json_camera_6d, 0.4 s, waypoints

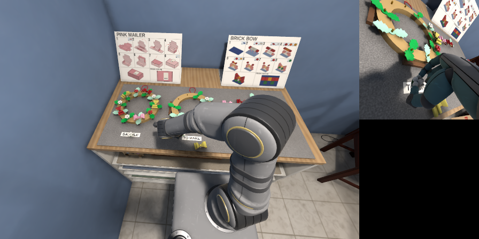R 17 72 694, 0 58 81, 68 -59 43, 13, tips 14 21 90, 14 56 92, 6 37 57. Base. Camera 1503, 0 -58 -81
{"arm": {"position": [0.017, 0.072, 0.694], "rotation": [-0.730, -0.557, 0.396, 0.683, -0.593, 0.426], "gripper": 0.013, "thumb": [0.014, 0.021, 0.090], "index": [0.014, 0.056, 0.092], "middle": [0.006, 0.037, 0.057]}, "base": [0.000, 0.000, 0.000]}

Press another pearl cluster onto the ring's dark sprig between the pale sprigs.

{"arm": {"position": [0.036, -0.008, 0.730], "rotation": [-0.919, -0.324, 0.226, 0.395, -0.749, 0.531], "gripper": 0.000, "thumb": [0.015, 0.024, 0.090], "index": [0.015, 0.051, 0.091], "middle": [0.006, 0.037, 0.055]}, "base": [0.000, 0.000, 0.000]}
